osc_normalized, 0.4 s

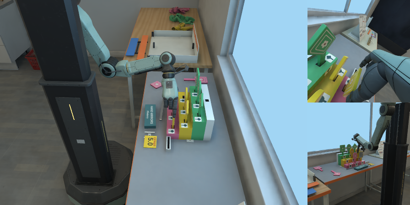R -117 -545 191, 0 -10 -99, -100 1 0, 68, tips 20 -3 149, 19 116 150, 8 53 89, -13 48 79. Base. Camera -1079 -495 994, 78 5 -63, 6 -100 -1

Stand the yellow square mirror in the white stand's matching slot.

[0.000, -0.002, -0.090, 0.000, 0.000, -0.005, -0.18, 0.000, 0.000, 0.000, 0.000, 0.000, 0.000, 0.000, 0.000, 0.000, 0.000, 0.000, 0.000, 0.000, 0.000, 0.000]
